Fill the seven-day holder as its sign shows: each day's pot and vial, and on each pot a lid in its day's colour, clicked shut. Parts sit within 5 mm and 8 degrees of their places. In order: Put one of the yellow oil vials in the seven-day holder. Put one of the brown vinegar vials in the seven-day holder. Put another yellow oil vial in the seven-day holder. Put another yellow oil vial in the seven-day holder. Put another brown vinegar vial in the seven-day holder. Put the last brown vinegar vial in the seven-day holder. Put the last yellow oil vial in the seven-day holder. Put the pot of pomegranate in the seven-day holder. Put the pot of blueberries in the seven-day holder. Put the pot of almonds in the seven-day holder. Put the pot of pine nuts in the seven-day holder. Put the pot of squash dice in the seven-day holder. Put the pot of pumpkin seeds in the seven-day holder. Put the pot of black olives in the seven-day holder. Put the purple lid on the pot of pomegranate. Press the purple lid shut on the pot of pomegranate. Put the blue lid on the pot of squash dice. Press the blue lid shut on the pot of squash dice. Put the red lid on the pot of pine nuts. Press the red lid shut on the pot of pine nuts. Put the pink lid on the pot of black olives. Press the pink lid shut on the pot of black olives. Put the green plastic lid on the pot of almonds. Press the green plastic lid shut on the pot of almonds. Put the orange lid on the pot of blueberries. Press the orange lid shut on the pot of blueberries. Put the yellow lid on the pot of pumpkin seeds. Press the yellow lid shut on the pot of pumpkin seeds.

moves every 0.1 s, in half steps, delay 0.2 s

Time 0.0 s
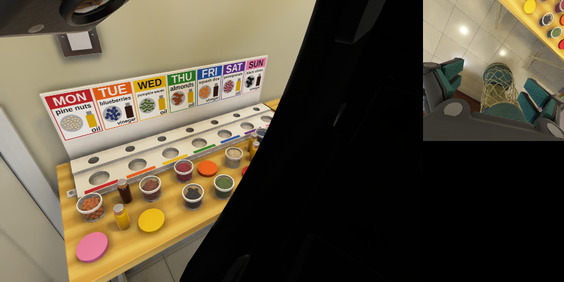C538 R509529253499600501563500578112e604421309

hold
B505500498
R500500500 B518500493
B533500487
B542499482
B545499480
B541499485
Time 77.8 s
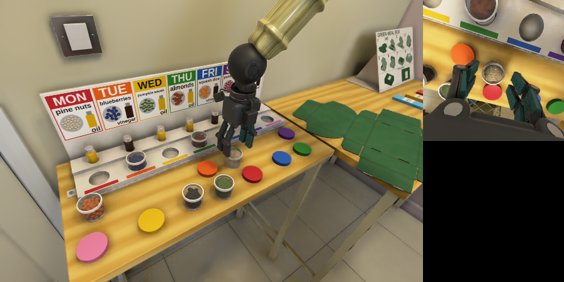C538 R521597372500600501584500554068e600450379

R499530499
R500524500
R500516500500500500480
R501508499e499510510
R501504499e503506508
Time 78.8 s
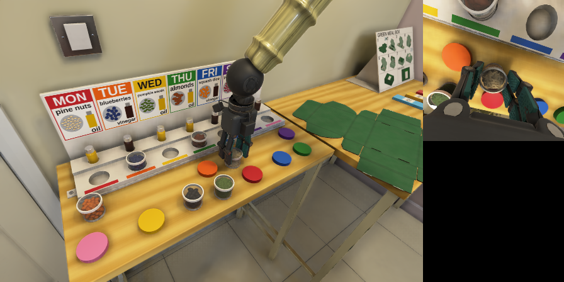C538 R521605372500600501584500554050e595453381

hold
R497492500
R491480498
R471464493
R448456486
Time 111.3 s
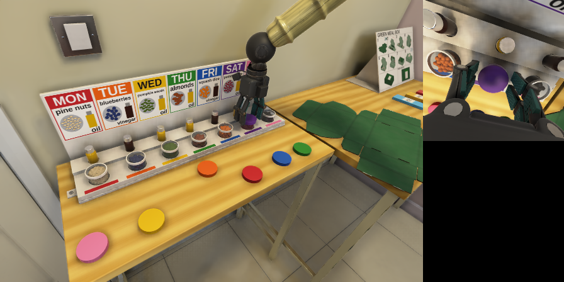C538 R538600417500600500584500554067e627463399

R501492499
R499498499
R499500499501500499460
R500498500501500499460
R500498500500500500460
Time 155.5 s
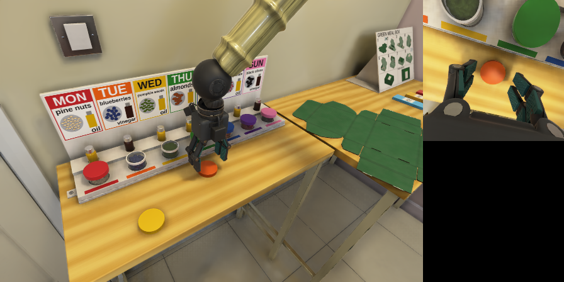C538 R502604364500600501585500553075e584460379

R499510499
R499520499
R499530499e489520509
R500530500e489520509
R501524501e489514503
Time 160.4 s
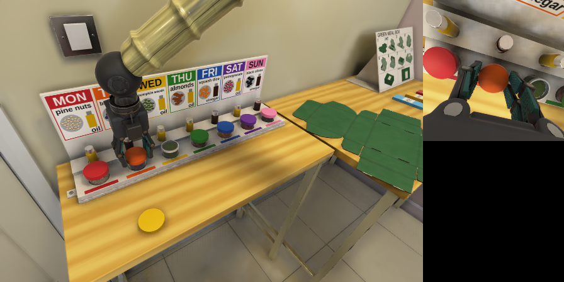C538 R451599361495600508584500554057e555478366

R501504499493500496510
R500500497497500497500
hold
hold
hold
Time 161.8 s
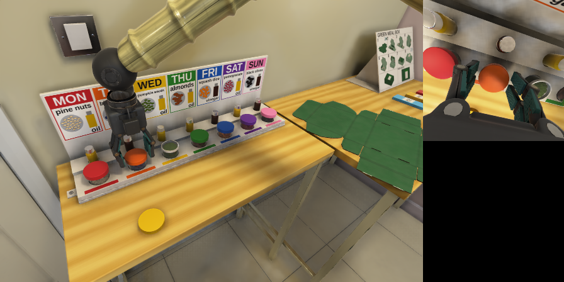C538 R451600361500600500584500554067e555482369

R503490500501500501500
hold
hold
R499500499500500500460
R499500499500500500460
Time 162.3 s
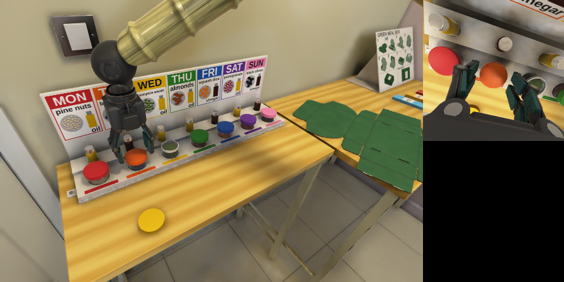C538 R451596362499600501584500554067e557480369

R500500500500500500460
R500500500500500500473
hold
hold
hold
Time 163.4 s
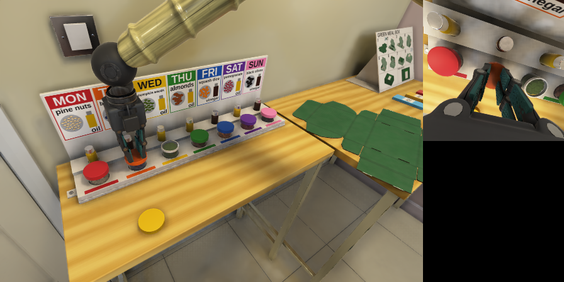C538 R451597361499600501584500554022e556481369

R500520500
R500510500
R500506500
hold
hold
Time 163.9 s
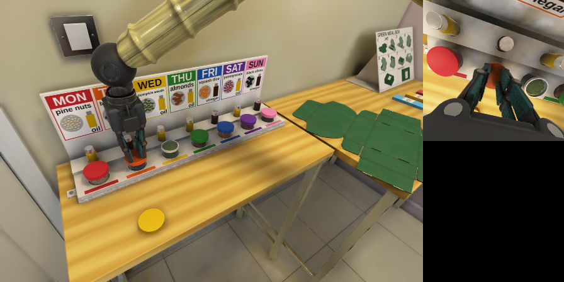C538 R451597361500600501584500554022e556481369

R500496500
R501486499e507494504
R508476483e511482499
R516474464500500500540e511470491
R526486438500500500540e508464483
R534504420500500500540e503466479
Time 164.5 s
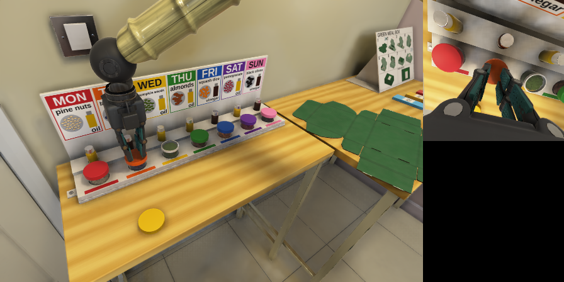C538 R452594359499600501584500554022e557479369

R539516411500500500532e497470473
R539518411e494470468
R540520410e491474465
R539520411e490476464
R534522423e487484467
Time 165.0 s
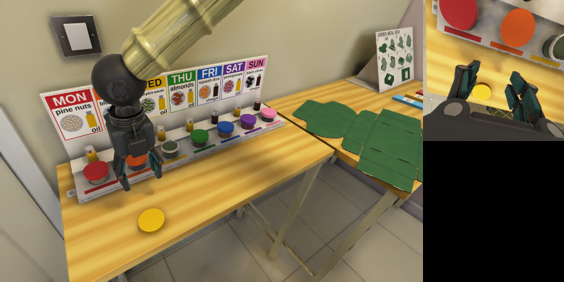C538 R463597334499600501584500554076e557468360

R528524439499500499500e484492473
R518524462e486502482
R509522481e488508492
R503512494e494508500
hold
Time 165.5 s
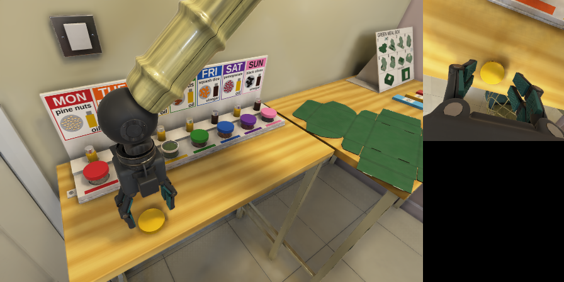C538 R470603320499600501584500554075e554465353

hold
hold
R499510499
R499520499
R500528500
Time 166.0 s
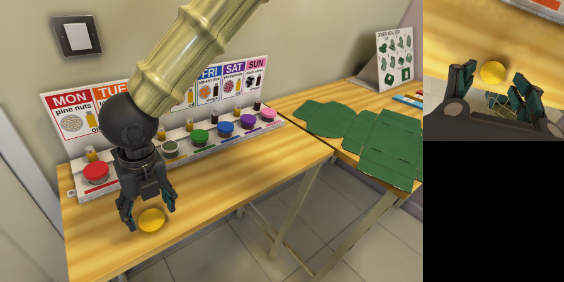C538 R470604320499600501584500554075e553466353

R500532500
R500526500
R499516499500500500480
R500506500
R500502500
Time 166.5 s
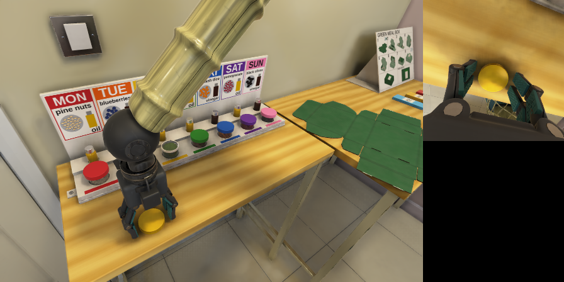C538 R469611320500600500584500554075e550470352

hold
hold
R500500500500500500497
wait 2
R502490504e507496507
R502478513e515490511
R503464535501500501500e525482520
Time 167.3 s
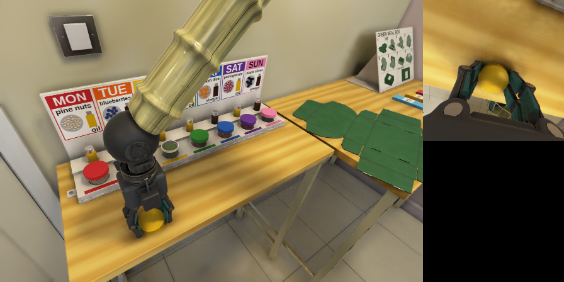C538 R469612320500600500584500554057e550470352

R505458558503500503500e535476526
R507460582507500504500e540474530
R511464596509500505500e543476530
R510466603510500507500e543476530
R508466602510500507500e541478526
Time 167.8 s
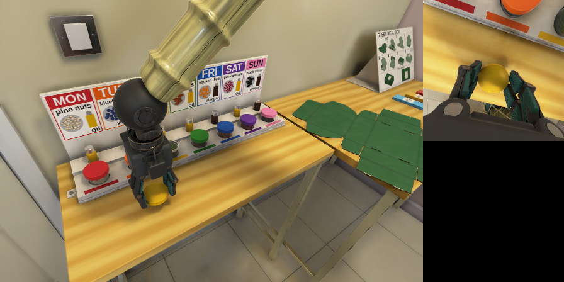C538 R471602335497600504584500554057e557465358

R508466602512500505500e540480525
R510470600510500504500
R508480596509500505500
R506492580507500504500
R504508552506500503500
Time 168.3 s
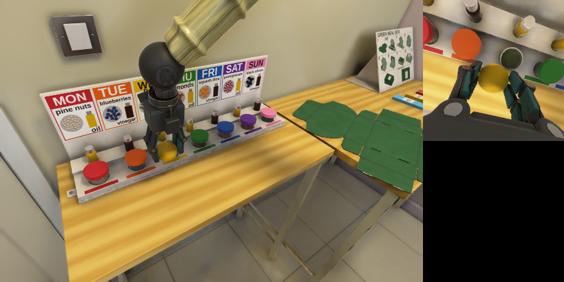C538 R473593366491599514584500554057e571460368

R501516523
R500512506
R500504500
hold
hold
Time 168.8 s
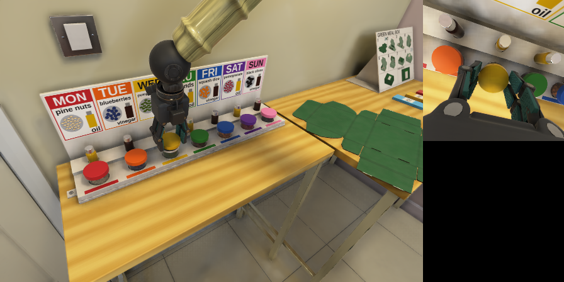C538 R474595373490598516584500554057e572461369

R499508499e499506504
R499518499501502501500e495510503
R500518500e493508499
R500514500e494506500
R499506501e499506504
R496504504497500500500e500510508
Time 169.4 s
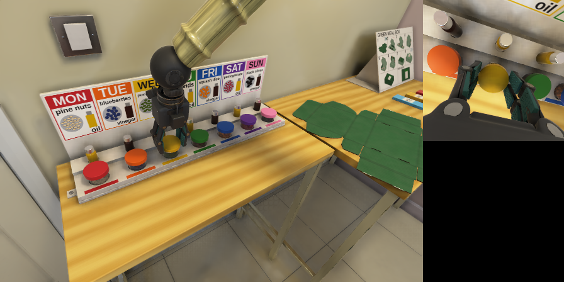C538 R474598374490598517585500553057e570462370

R495502506493500496500
R496502507488498492500
R496502507482498490500
R497504506481500488500
R499504501485500492500
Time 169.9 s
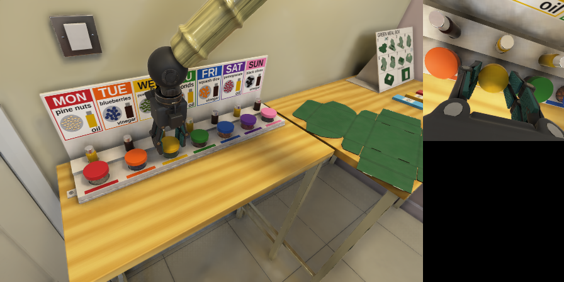C538 R473599375493599512584500554057e571467374

R500502497491500495510
hold
hold
R500500500
hold
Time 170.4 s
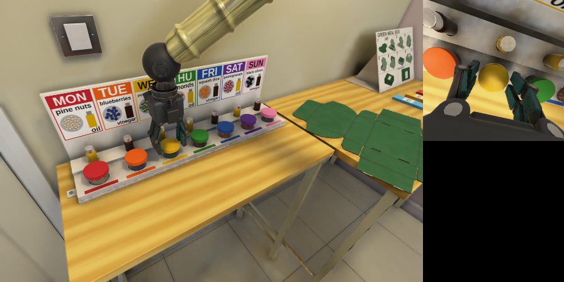C538 R473600375500600500584500554068e572474380

hold
R500488500
R500476500
R500480500
R500492500
hold
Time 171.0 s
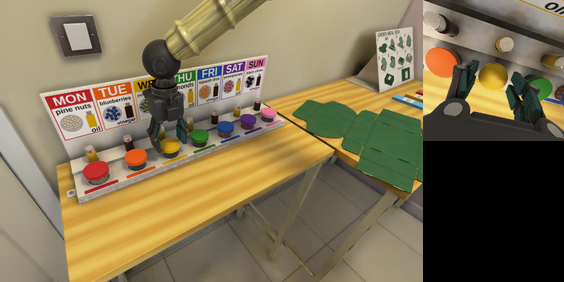C538 R473597375499600501584500554068e573472380

R500500500500500500460
R501498499500500500460
R501498499500500500460
R499500499500500500468
hold
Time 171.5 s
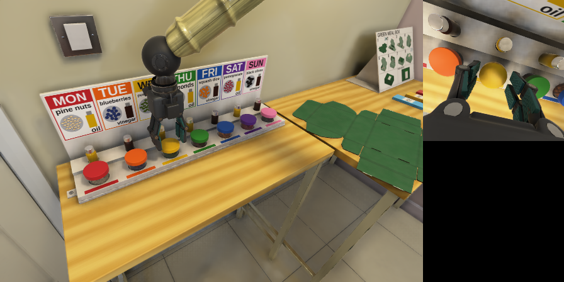C538 R473596375499600501584500554042e573472380

hold
hold
R500506500
R500516500e496510504
R500522500e493514505
R501530499e492516503
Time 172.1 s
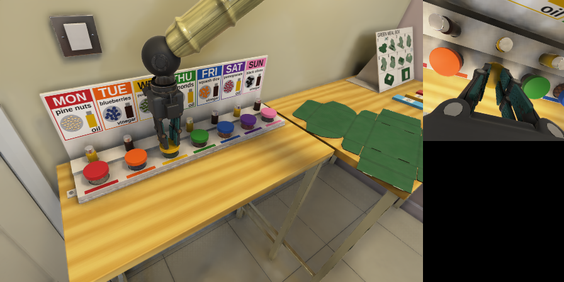C538 R473597375499600501584500554022e573473380

R501532499e492516503
R500532500e492516503
R500520500e496508502
R500510500500500500500e501502501
R500506500
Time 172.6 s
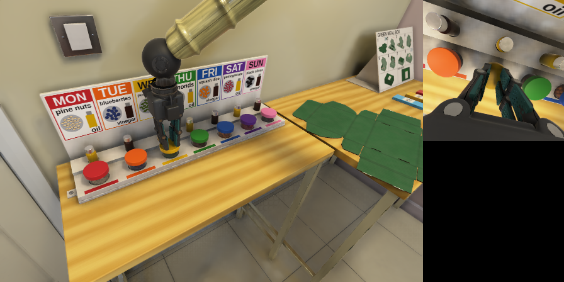C538 R473598375499600501584500554022e572473380

hold
hold
R500496500
R503482497
R516462491
R536446481500500500540
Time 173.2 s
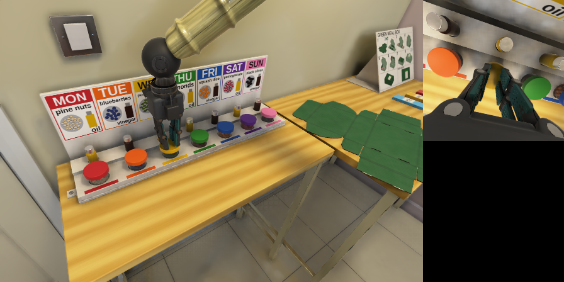C538 R473596375499600501584500554022e573472380

R556442470500500500540e552444499
R572448462500500500540e561442498
R570458464500500500540e556446494
R561466468499500499540e548456495
R543476476500500497535e534470495
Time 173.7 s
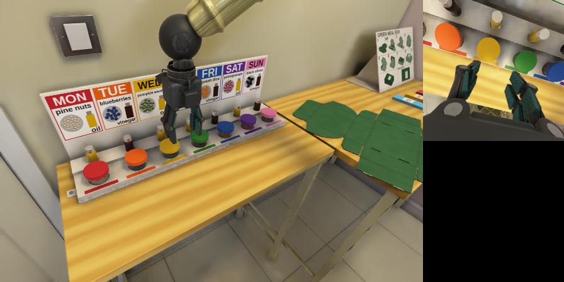C538 R486584368499600501584500554069e584460379

R526486486
R512494492
hold
hold
hold
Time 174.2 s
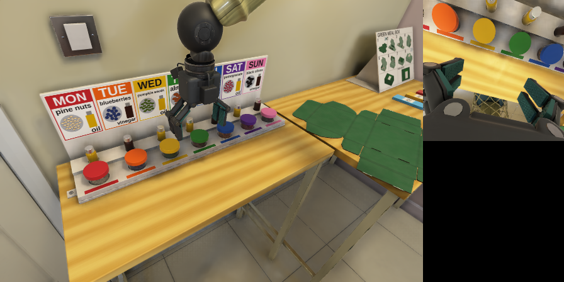C538 R495579364499600501584500554112e592452377

hold
hold
hold
hold
hold
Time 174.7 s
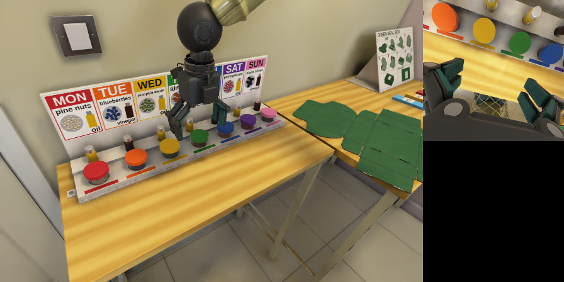C538 R495579364500600501584500554112e592452377

hold
hold
hold
hold
hold
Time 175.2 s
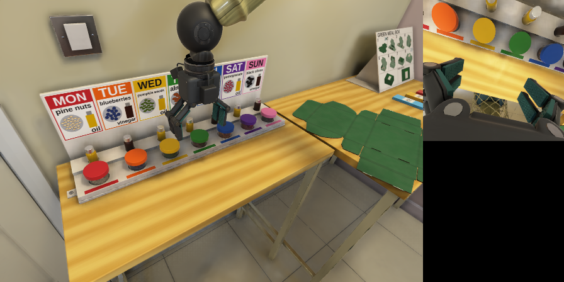C538 R495579364500600501584500554112e592452377

done
